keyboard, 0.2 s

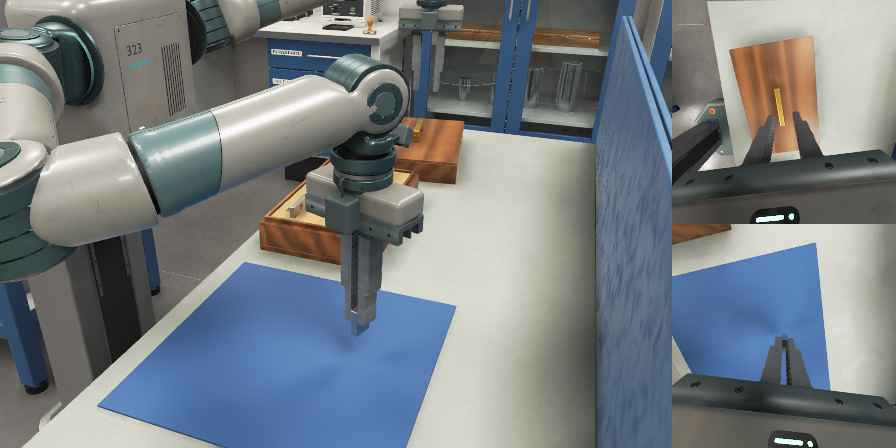R 29 412 586, 0 100 0, 75 0 -66, 8. L 198 320 1304, 0 100 0, 97 0 -23, 32. Base. Camera 484, 0 45 89, 100 0 0

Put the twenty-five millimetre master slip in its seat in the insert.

R> a3 r13 w42 q2 x8
